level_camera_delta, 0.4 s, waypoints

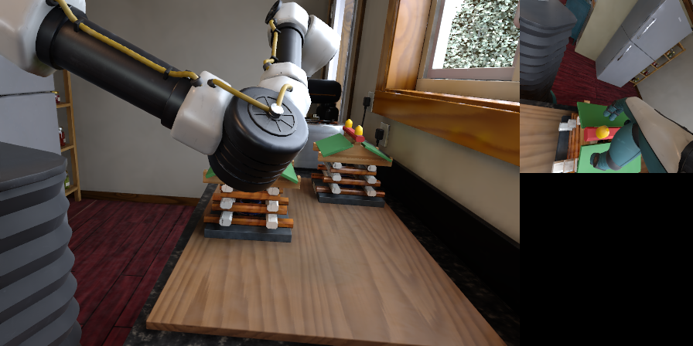R -1 135 713, 0 100 3, -86 -2 51, 70, tips 15 4 125, 23 89 126, 6 89 125, -10 40 65, -21 39 58. Base. Camera 366, 2 28 96, 100 -6 0

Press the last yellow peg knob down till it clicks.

R484468506504496500501t500500500i500501500m500500500r500500500l500500501 B500500500
